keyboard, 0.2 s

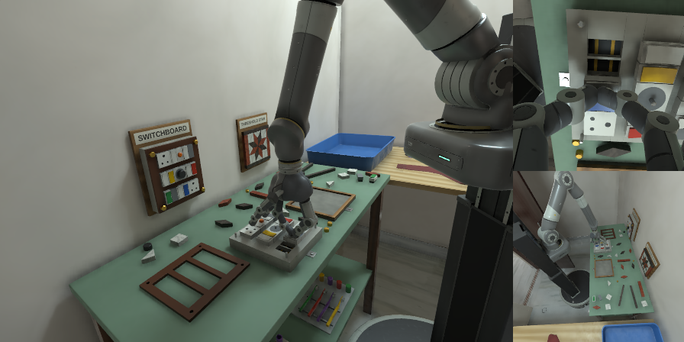R 71 402 636, 1 100 -1, -79 1 61, 0, tips 0 -12 171, 30 118 162, 0 6 173, -30 118 163. Base. Camera 1291, -2 33 94, 100 8 0

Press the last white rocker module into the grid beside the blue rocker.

> thumb 0 -22 10 index 0 10 -7 middle 0 30 15 ring 0 10 -8
